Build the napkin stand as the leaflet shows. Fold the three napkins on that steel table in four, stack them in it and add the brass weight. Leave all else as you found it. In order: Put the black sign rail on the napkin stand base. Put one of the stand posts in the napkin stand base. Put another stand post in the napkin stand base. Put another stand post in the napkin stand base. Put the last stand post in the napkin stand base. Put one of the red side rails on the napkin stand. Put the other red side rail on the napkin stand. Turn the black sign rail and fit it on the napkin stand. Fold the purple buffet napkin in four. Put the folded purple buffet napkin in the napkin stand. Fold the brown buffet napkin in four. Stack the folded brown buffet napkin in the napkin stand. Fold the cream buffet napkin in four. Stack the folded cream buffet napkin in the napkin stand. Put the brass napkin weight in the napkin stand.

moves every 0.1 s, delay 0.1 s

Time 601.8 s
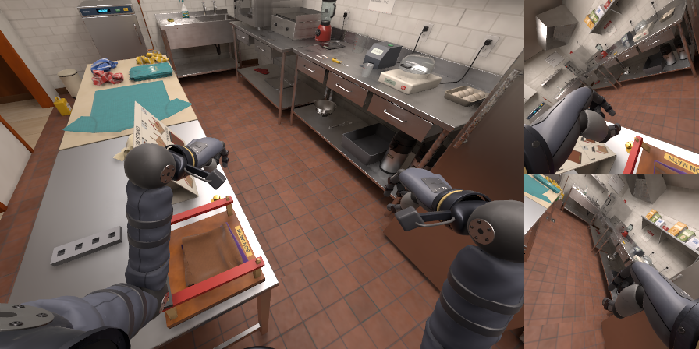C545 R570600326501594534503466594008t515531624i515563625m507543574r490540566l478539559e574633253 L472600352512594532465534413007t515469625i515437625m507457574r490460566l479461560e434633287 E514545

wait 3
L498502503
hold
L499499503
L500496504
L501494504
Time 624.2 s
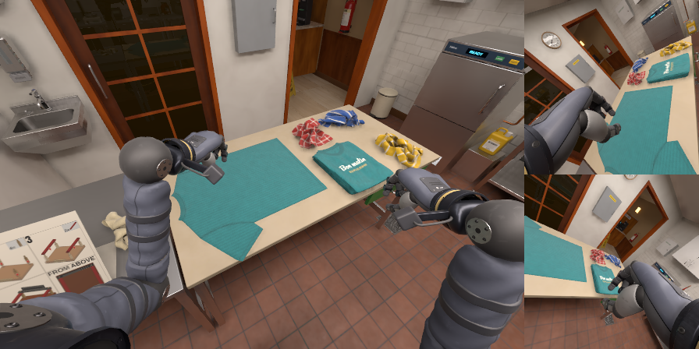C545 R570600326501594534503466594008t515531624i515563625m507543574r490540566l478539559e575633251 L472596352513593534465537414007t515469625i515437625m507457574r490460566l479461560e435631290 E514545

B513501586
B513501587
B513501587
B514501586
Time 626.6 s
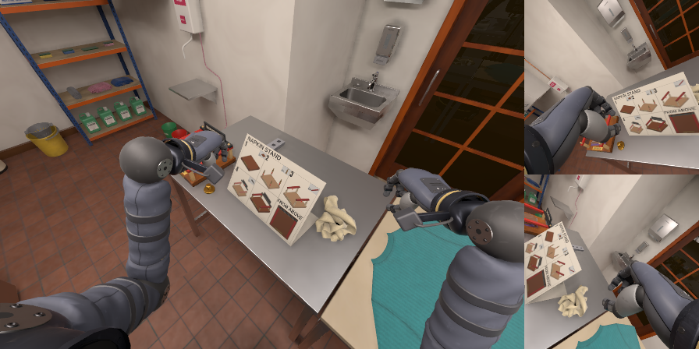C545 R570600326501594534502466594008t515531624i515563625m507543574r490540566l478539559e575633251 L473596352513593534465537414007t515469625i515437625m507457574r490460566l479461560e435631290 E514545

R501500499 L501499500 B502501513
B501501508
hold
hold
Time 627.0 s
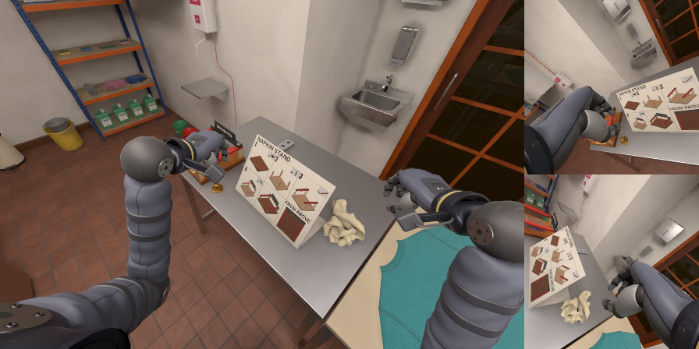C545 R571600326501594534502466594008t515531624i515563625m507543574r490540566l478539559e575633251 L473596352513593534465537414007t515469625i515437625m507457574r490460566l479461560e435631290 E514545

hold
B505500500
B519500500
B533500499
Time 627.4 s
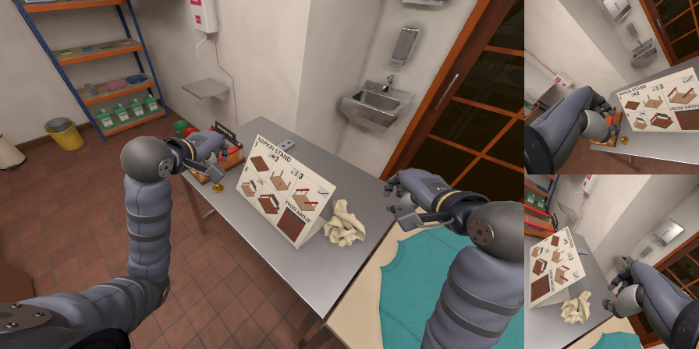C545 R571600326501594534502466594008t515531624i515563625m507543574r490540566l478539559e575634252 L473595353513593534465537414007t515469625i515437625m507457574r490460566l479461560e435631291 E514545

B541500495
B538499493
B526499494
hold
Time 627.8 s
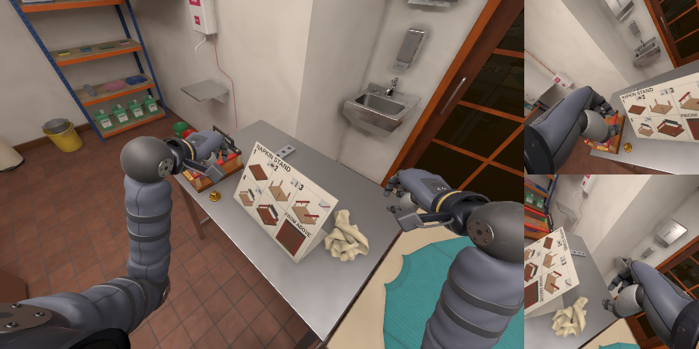C545 R570601325501594534503466594008t515531624i515563625m507543574r490540566l478539559e575633249 L473596352513593534465536414007t515469625i515437625m507457574r490460566l479461560e435631288 E514545

hold
hold
hold
hold
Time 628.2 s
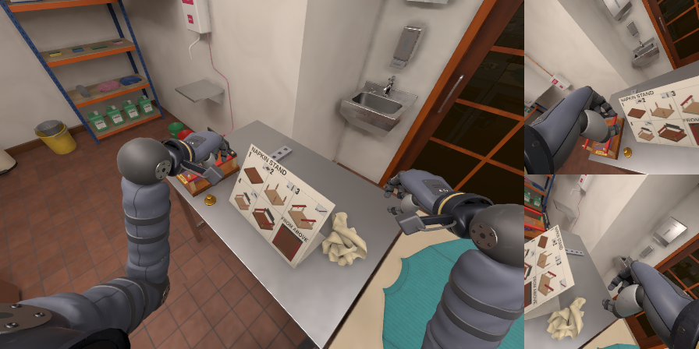C545 R570601324501594534502466594008t515531624i515563625m507543574r490540566l478539559e574633248 L472596350513593534465536414007t515469625i515437625m507457574r490460566l479461560e434631286 E514545

hold
hold
hold
hold
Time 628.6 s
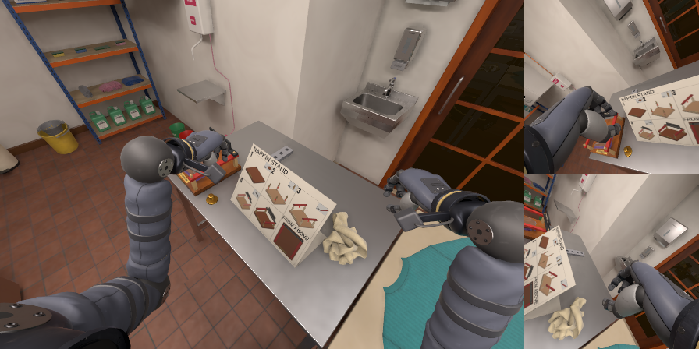C545 R570601326501594533503466594008t515531624i515563625m507543574r490540566l478539559e574633249 L473596352513593534465536414007t515469625i515437625m507457574r490460566l479461560e435631288 E514545

hold
R499501499 L499501499 B500500500
R501507503e500506500 L501507504e500506500
R501514504e500513501 L501514504e500513501
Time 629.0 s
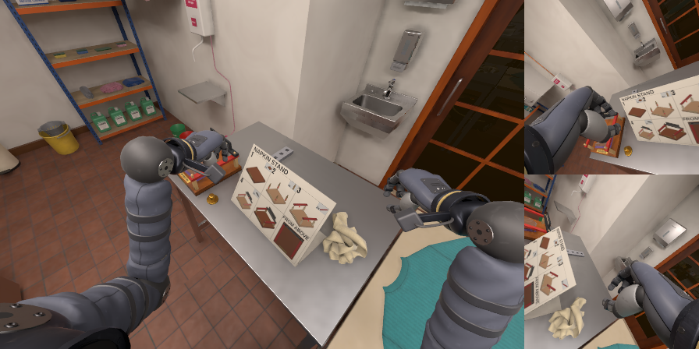C545 R571600326501594534502466594008t515531624i515563625m507543574r490540566l478539559e575634252 L473596353513593535465537414007t515469625i515437625m507457574r490460566l479461560e436631291 E514545

R501520501e500519500 L501520501e500519500
R500524498e499522496 L500524498e499523496
R499525497e499523495 L499525497e499524495
R499522499e500522499 L499522499e500522498
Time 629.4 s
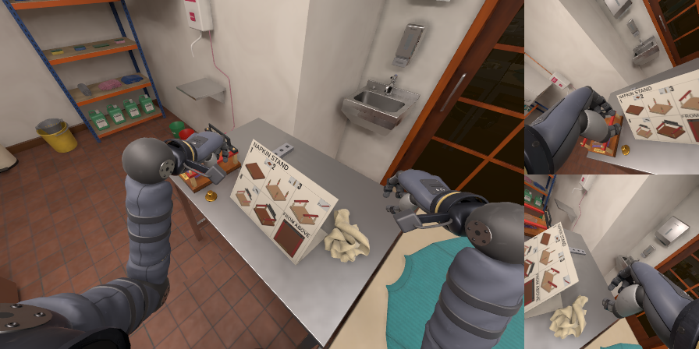C545 R571601326501594534502466594008t515531624i515563625m507543574r490540566l478539559e574635249 L473597353513593534465536414007t515469625i515437625m507457574r490460566l479461560e435633288 E514545

R500521501e500521500 L500521501e500521500
R501521502e500520501 L501521501e500520501
R501521500e500521500 L500521500e500521500
R500520499e500520501 L500520499e500520501
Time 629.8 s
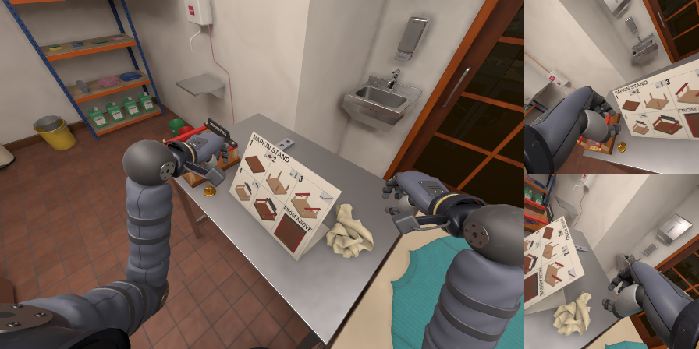C545 R571602326501594534503466594008t515531624i515563625m507543574r490540566l478539559e574634249 L473597352513593534465537414007t515469625i515437625m507457574r490460566l479461560e435632288 E514545

R499520499e500520501 L500520499e500520501
R499520500e501520501 L500520500e500520501
R500517500e501519504 L500517501e501519504
R501511500e502514507 L500511500e502514507
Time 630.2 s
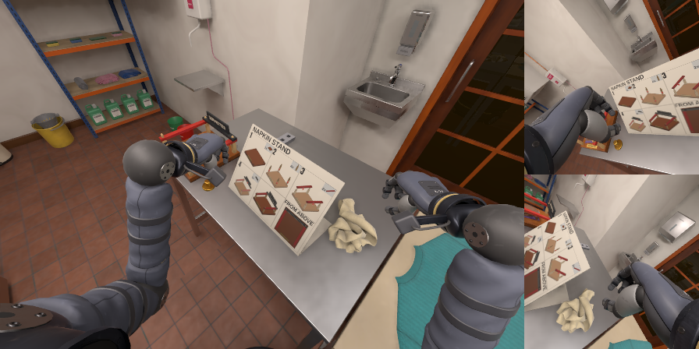C545 R570602326501594534503466594008t515531624i515563625m507543574r490540566l478539559e575634249 L473597353513593534465537414007t515469625i515437625m507457574r490460566l479461560e435632288 E514545

hold
hold
hold
hold
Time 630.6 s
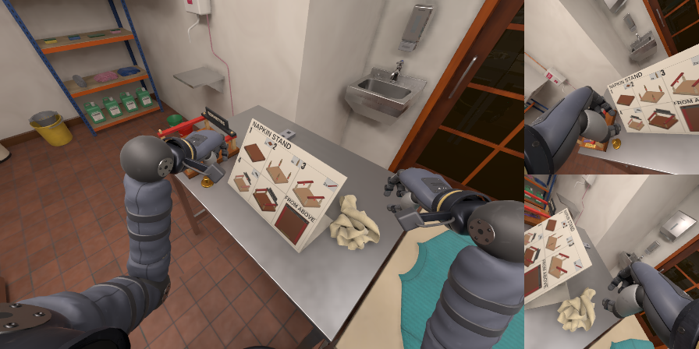C545 R571600326501594534502466594008t515531624i515563625m507543574r490540566l478539559e575633251 L473595352513593534465537414007t515469625i515437625m507457574r490460566l479461560e435631290 E514545

hold
R504506506498503500500t500495500i500504500e508498498
R510511513497506501500e515496497
R516517520496509502500e511497500
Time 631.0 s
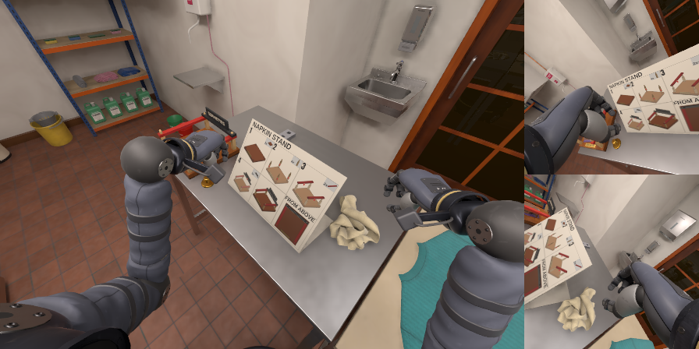C545 R571601327502594533504467594009t515530624i515564625m507543574r490540566l478539559e576633251 L473596352513593534465537414007t515469625i515437625m507457574r490460566l479461560e435631290 E514545

R521521524495511502500t500499500e503498505
R522523527494512501500e498497508
R521523528494512501500e499495510
R521523527494513502500e509492510
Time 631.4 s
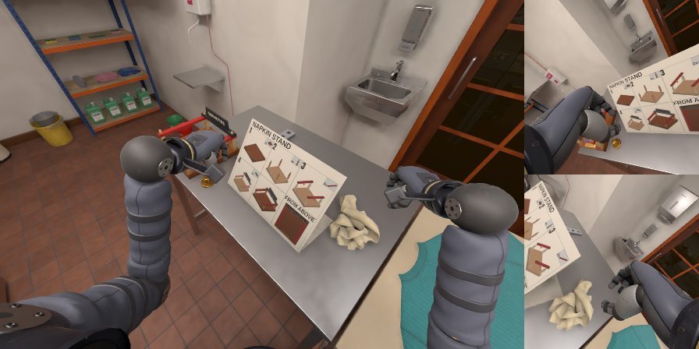C545 R580610336504597525520475595014t515526624i515567625m507543574r490540566l478539559e579632253 L473595352513593534465537414007t515469625i515437625m507457574r490460566l479461560e435631290 E514545

R523524526494513502500e512491511
R523524527494513501500e505491514
R522524527494512501500
R518526526494512502500
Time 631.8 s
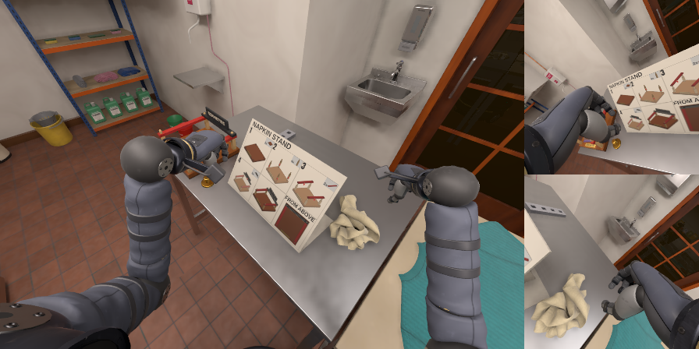C545 R588619346505599516536484592014t515526624i515567625m507543574r490540566l478539559e582628258 L473595352513593534465537414007t515469625i515437625m507457574r490460566l479461560e435631290 E514545

R514529525495511502500e500491514
R510533524496510502500e504491511
R508535521496509502500e500493511
R505537520496507503500e497494511
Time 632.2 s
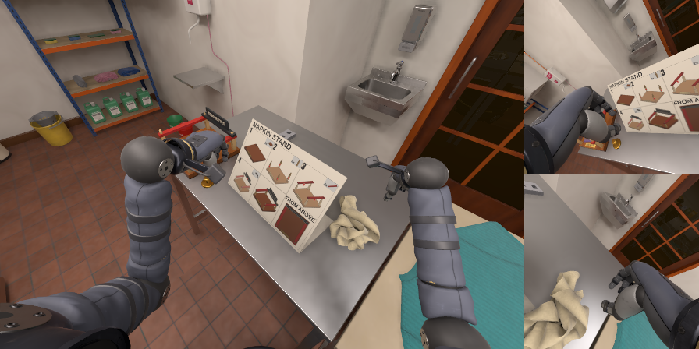C545 R597633358503600505553494585014t515526624i515567625m507543574r490540566l478539559e582624264 L473596352513593534465537414007t515469625i515437625m507457574r490460566l479461560e435631290 E514545

R502537520497507503500e500492512
R501537520497507502500e502490513
R502535519497507502500e502487515
R502528515497506502500e499488514
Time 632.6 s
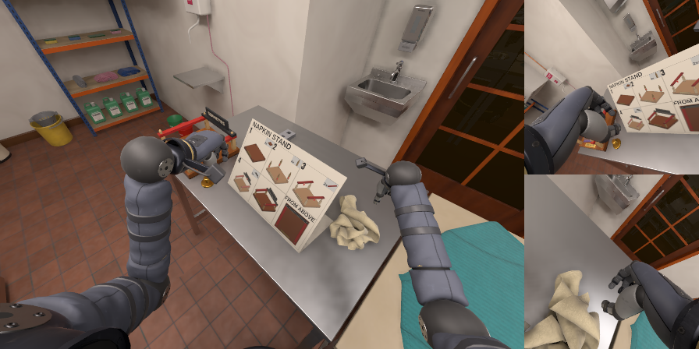C545 R598649367499600499562501578014t515526624i515567625m507543574r490540566l478539559e582620270 L473596352513593534465537414007t515469625i515437625m507457574r490460566l479461560e435631290 E514545

R502520511498504502500 L500500500
R501511506
R500503501
hold
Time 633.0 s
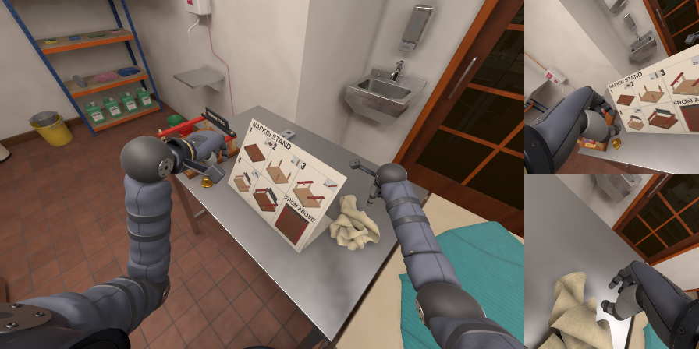C545 R599659372496600495567506574014t515526624i515567625m507543574r490540566l478539559e581616275 L473596352513593534465537414007t515469625i515437625m507457574r490460566l479461560e435631290 E514545

hold
hold
hold
R500504500
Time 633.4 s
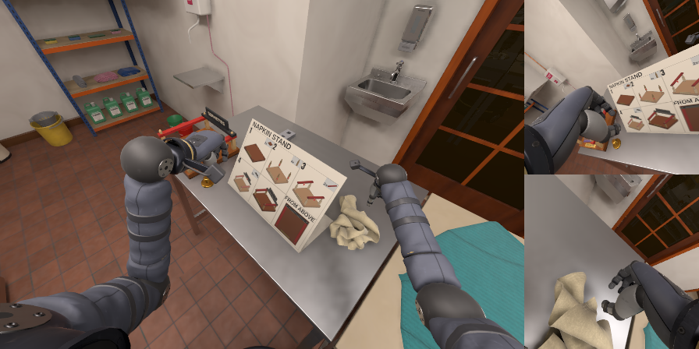C545 R599659372497600496567505574014t515526624i515567625m507543574r490540566l478539559e581617275 L473596353513593534465537414007t515469625i515437625m507457574r490460566l479461560e435631290 E514545

R500508500500499500500
R499512500500498500500
R499516501500498500500
R498518501500498500500
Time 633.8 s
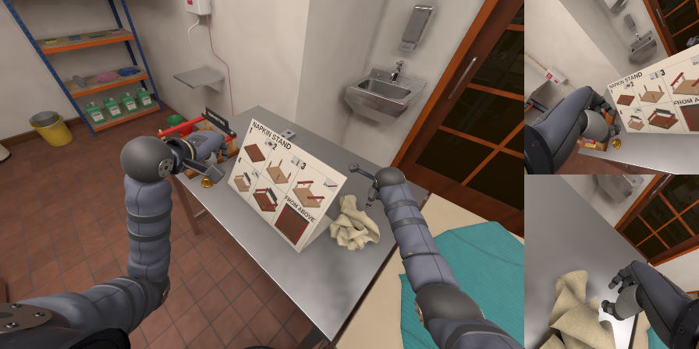C545 R599662372497600496566505575014t515526624i515567625m507543574r490540566l478539559e581617275 L473596353513593534465537414007t515469625i515437625m507457574r490460566l479461560e435631290 E514545

R499517501500498500500
R499514500500498500500
R499511500
R500509499
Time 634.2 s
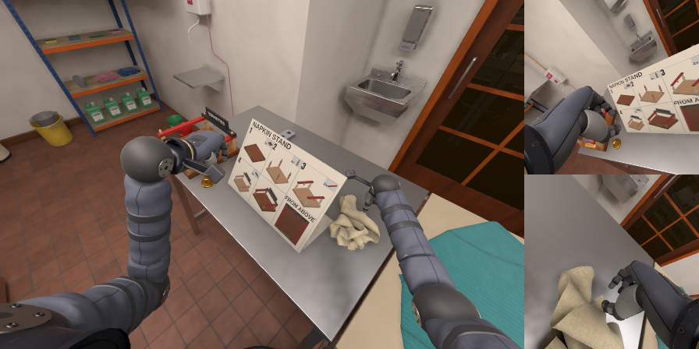C545 R598669372497600495563506577014t515526624i515567625m507543574r490540566l478539559e580617275 L473596353513593534465537414007t515469625i515437625m507457574r490460566l479461560e435631290 E514545

R500508500
R500507500
R500506500
R500504500
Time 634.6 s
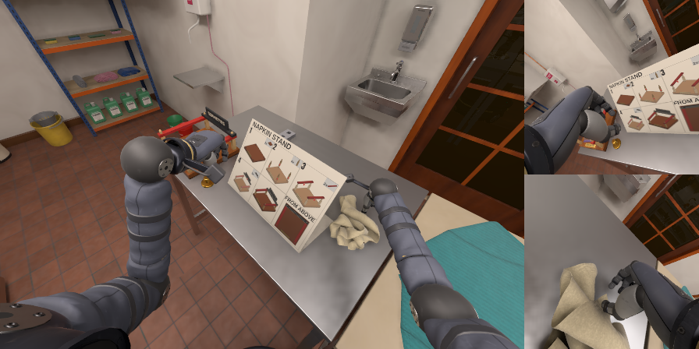C545 R598673372497600495563506577014t515526624i515567625m507543574r490540566l478539559e579618275 L473596353513593534465537414007t515469625i515437625m507457574r490460566l479461560e435631290 E514545

R499504499
hold
hold
hold
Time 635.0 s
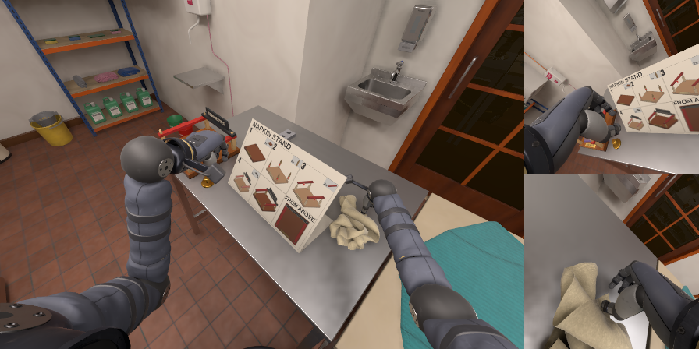C545 R598674372497600496563505577014t515526624i515567625m507543574r490540566l478539559e579618275 L473596353513593534465537414007t515469625i515437625m507457574r490460566l479461560e435631290 E514545

Rt500505500i500496500
hold
hold
Rt500504500i500496500
Ri500496500
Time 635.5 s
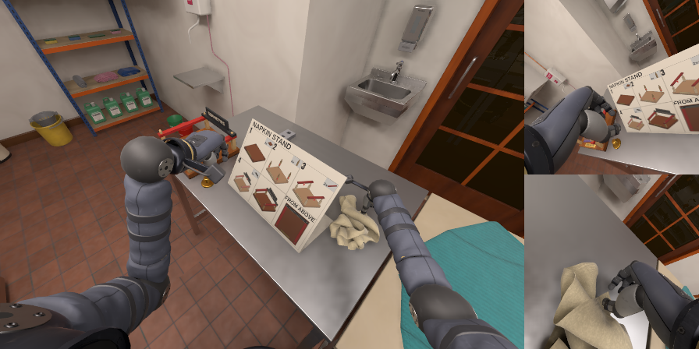C545 R598674372497600496563505577008t515531624i515565625m507543574r490540566l478539559e579618275 L473596353513593534465537414007t515469625i515437625m507457574r490460566l479461560e435631290 E514545

Rt500503500i500496500
Rt500504500i501495500
Ri501495500
Rt500504500i501495500
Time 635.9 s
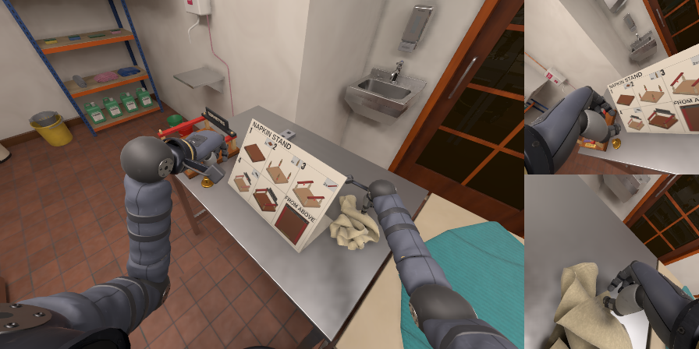C545 R598674372497600496563505577002t515535624i516560626m507543574r490540566l478539559e579618275 L473596353513593534465537414007t515469625i515437625m507457574r490460566l479461560e435631290 E514545

Rt500504500i500495500
Rt500504500i500495500
Rt500504500i501494500
Rt500504500i501494499
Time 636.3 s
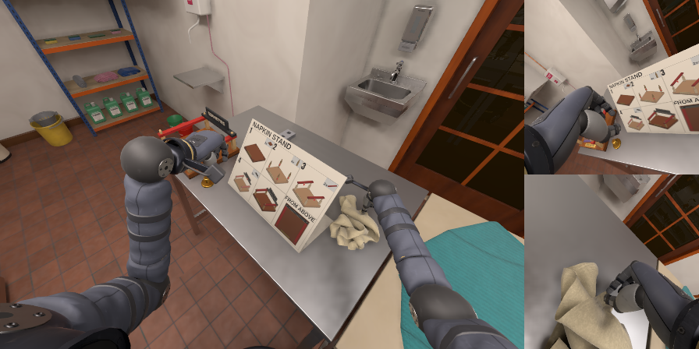C545 R598674372497600496563505577000t515540624i516555626m507543574r490540566l478539559e579618275 L473596353513593534465537414007t515469625i515437625m507457574r490460566l479461560e435631290 E514545

Rt500505500i501494498
Rt500505500i501494498
Rt500506500
Rt500506499i501496499
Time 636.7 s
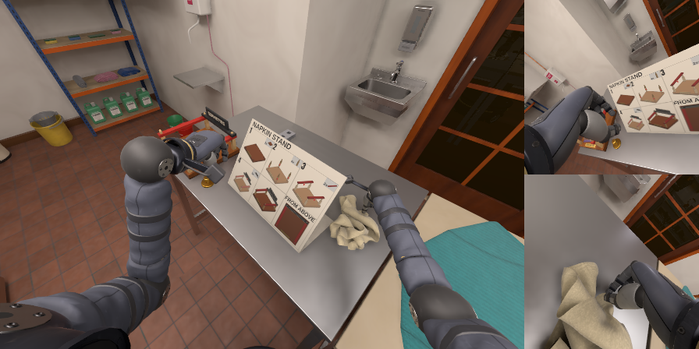C545 R598674372497600496563505577000t515541625i517552626m507543574r490540566l478539559e579618275 L473596353513593534465537414007t515469625i515437625m507457574r490460566l479461560e435631290 E514545

hold
Ri500495498
Rt500508498i500497499
Rt501512496i501492497m500500498r500500499l501501499
Rt501516495i502488496m500500497r500500497l501500497
Rt502516495m500500497l501500497
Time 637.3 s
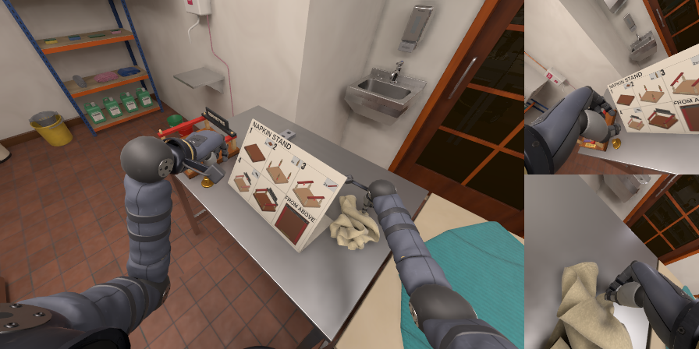C545 R598674372497600496563505577000t514543625i516553626m506543573r490540565l479539559e579618275 L473596353513593534465537414007t515469625i515437625m507457574r490460566l479461560e435631290 E514545

Rm500500497r500500497l501500497
Ri502487495m500500497r500500497l501501497
Rm500500497
Rm500500497r500500497l500500498
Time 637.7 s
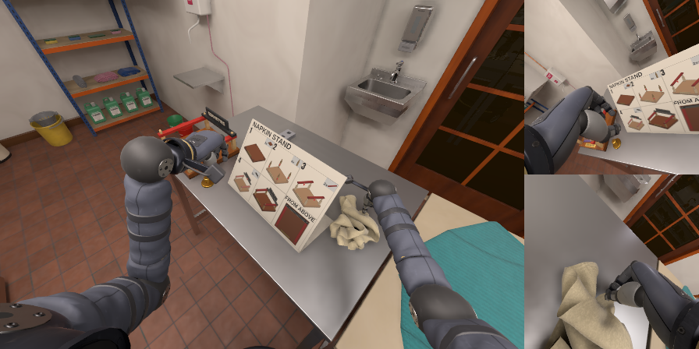C545 R598674372497600496563505577000t514543625i516553626m506544570r490540561l479540555e579618275 L473596353513593534465537414007t515469625i515437625m507457574r490460566l479461560e435631290 E514545

Rm500500497r500501497l500500498
Rm500500497
Rm500500497r500501498l500501498
Rm500500497
Rm500500497r499501499
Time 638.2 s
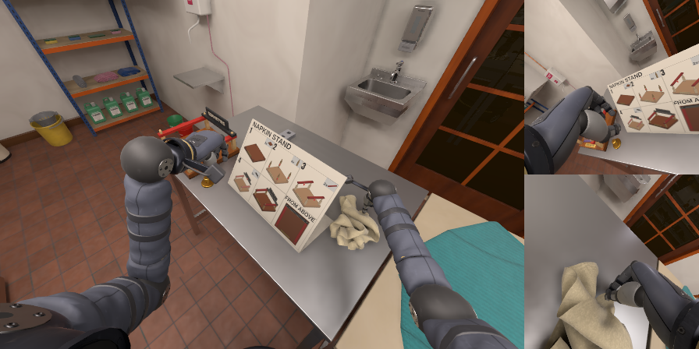C545 R598674372497600496563505577000t514543625i516553626m506545566r490541557l479540552e579618275 L473596353513593534465537414007t515469625i515437625m507457574r490460566l479461560e435631290 E514545

Rm500500497r499501499l500501499
hold
Rr500501499
Rm500500499r500502499
hold
R501500500
R501499500
R501496500501500500500
R501493499
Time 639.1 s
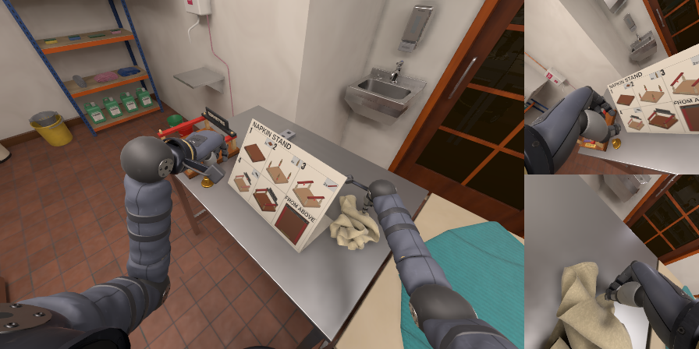C545 R598674372497600495563506577000t514544625i516553626m506545563r490543556l478541551e579618275 L473596353513593534465537414007t515469625i515437625m507457574r490460566l479461560e435631290 E514545

R501491499501500499500
R501491499
R501489499501500499500
R501487498t501500499i500498500m500499503r500498503l501499503
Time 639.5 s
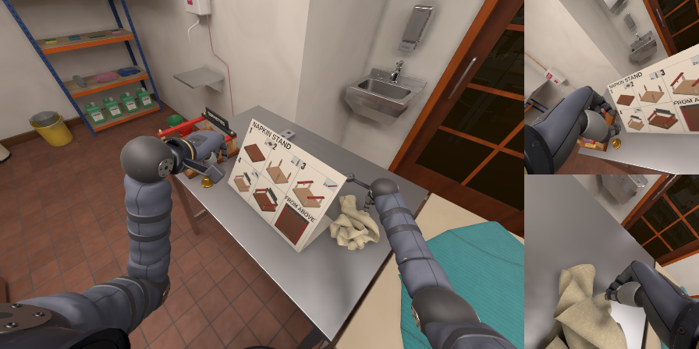C545 R598670372498600497563504577000t514544625i516553626m506545563r490543556l478541551e580619273 L473596353513593534465537414007t515469625i515437625m507457574r490460566l479461560e435631290 E514545

R501485497501500499500m500499506r500498506l501498505
R501484497t501500499m500499508r500498507l501498506
R501483497501500499500t501504498i501496499m500500506r500499505l500499505
R501483497t501506498i501496499m500500503
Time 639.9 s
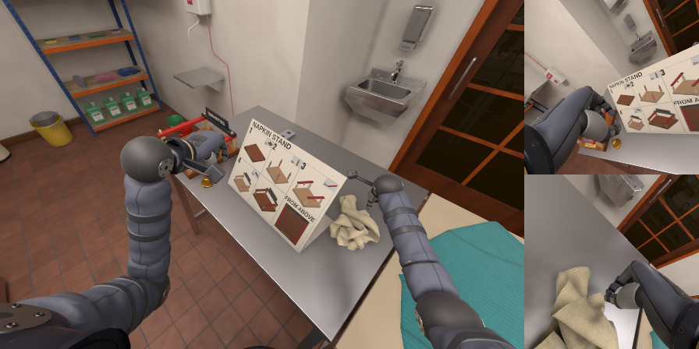C545 R599664371499600498563502577000t514541625i516552626m506544569r490541561l479539555e581619272 L473596353513593534465537414007t515469625i515437625m507457574r490460566l479461560e435631290 E514545

R502486497501500499500l500500501
R501489498l500500499
R500493499m500500499r500500499
hold
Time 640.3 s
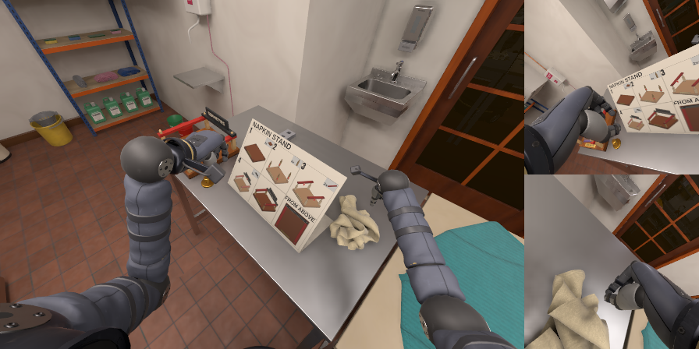C545 R599658370500600500563500577000t514541625i517552626m506544572r490541564l478539558e582620270 L473596353513593534465537414007t515469625i515437625m507457574r490460566l479461560e435631290 E514545

hold
Rt501505498
R500500500
Rl501501500
Rm500500499l501501499
Rt501506498r500500499
Rm500500499l500500499
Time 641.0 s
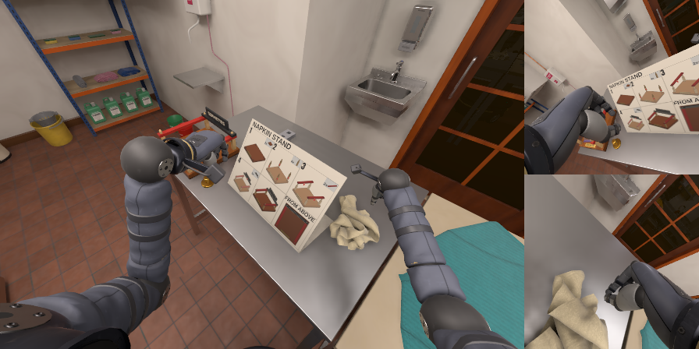C545 R599657370500600500563500577000t514541625i517552626m506544570r490541562l479540556e582620270 L473596353513593534465537414007t515469625i515437625m507457574r490460566l479461560e435631290 E514545

Rm500500499r500500499
Rt501505498m500500499
Rm500500499r500501499l500500499
Rm500500499
Ri501497499
R500502500500499500500t501499499i500503500m500500501r500500501l501500501
R500505500t500489500i498514501m500500504r500499503l500500502
R499508501500498500500t500484500i498520502m500500505r500498504l500500503
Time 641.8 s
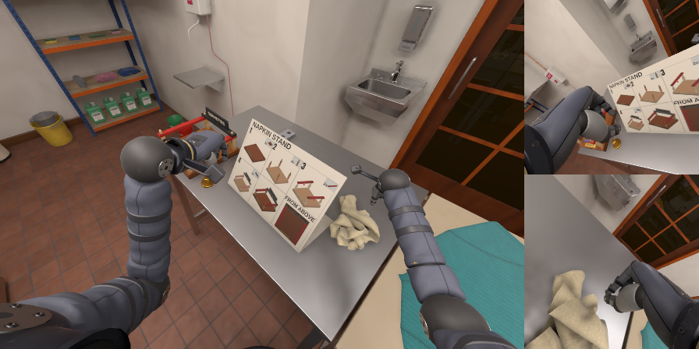C545 R599658370500600500563500578000t515539624i517551626m506544569r490541562l479540556e582620270 L473596353513593534465537414007t515469625i515437625m507457574r490460566l479461560e435631290 E514545

R498509501500498500500i498517500m500500504
R498509501500498500500i499509499r500500502l500500502
R499509501500498500500
R499510501500498500500
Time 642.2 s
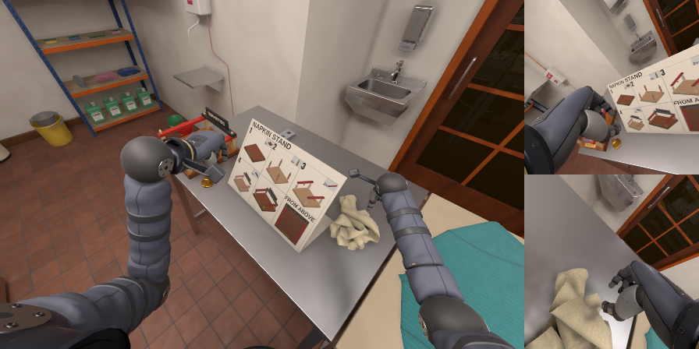C545 R599662370500600500561500580018t514524624i515570626m506544574r490540565l478540559e582620270 L473596353513593534465537414007t515469625i515437625m507457574r490460566l479461560e435631290 E514545

R499510502500497500500
R499510501t501501500l501499501
R499508501501498500500
R499509501501498500500t500501500
